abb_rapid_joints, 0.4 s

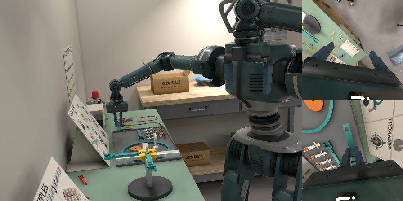R joints 78 98 -101 71 -81 69 -83, 259 -696 935, 0 -1 -100, 80 -60 0, 15. L joints 131 46 -104 93 -61 105 -132, 433 238 1272, 0 0 -100, 0 100 0, 110. Torso joints 472. Base. Camera 1218 805 1476, -60 -76 -23, -77 63 -7
T_ROB_R: MoveAbsJ [77.6,98.3,-100.9,70.7,-80.5,68.7,-82.6], vmax, fine, tool0;
T_ROB_R: g_MoveTo 14.7;
T_ROB_L: MoveAbsJ [131.4,45.9,-104.1,93.1,-60.7,104.6,-132.5], vmax, fine, tool0;
T_ROB_L: g_MoveTo 110.0;
Set_torso [471.6];
Set_base [0.0,0.0,0.0];

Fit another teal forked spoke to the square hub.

T_ROB_R: MoveAbsJ [84.2,103.8,-94.8,96.3,-90.4,79.4,-44.6], vmax, fine, tool0;
T_ROB_R: g_MoveTo 0.0;
